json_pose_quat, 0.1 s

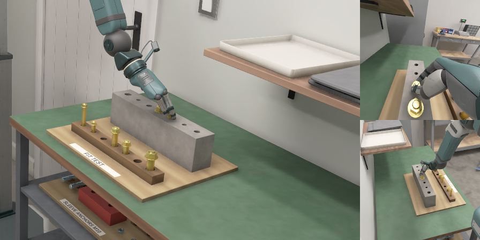R 739 176 121, 26 50 -82, 91 -41 4, 5, tips 18 33 123, 16 60 125, 7 45 62. Base. Camera 1711 -802 657, -64 67 -37, 69 72 11
{"arm": {"position": [0.739, 0.176, 0.121], "rotation": [0.146, -0.799, -0.524, -0.258], "gripper": 0.005, "thumb": [0.018, 0.033, 0.123], "index": [0.016, 0.060, 0.125], "middle": [0.007, 0.045, 0.062]}, "base": [0.000, 0.000, 0.000]}

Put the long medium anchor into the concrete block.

{"arm": {"position": [0.739, 0.175, 0.125], "rotation": [0.149, -0.800, -0.523, -0.255], "gripper": 0.009, "thumb": [0.018, 0.030, 0.123], "index": [0.016, 0.064, 0.125]}}
